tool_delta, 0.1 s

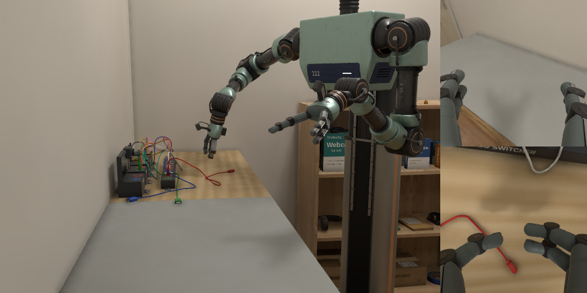R -53 353 1796, -25 96 14, -16 -19 97, 25, tips 0 -22 130, 12 20 130, -12 20 130. L 185 158 1100, -75 41 -52, -57 0 82, 126, tips 0 75 145, 12 -74 147, -12 -74 147. Base. Camera 1228, 0 17 99, 100 1 0

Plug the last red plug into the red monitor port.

R497496490494515469501t500500500i500499500m500501500 L500500500500500500500 B500500500
